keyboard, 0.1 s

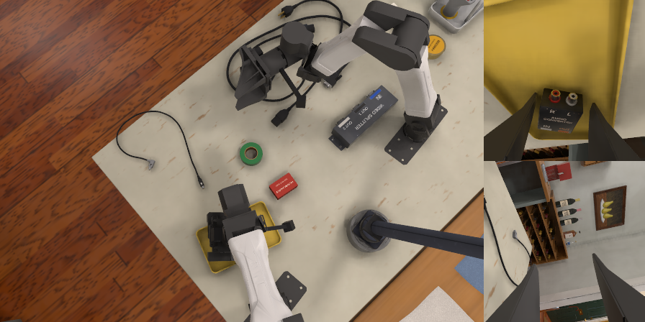R -52 917 409, -85 -4 -53, 3 -100 3, 60. L -63 1051 96, -37 93 -3, 4 -2 -100, 58. Camera 1070, -5 96 27, 100 5 0

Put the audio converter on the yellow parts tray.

R> x1 L> r1
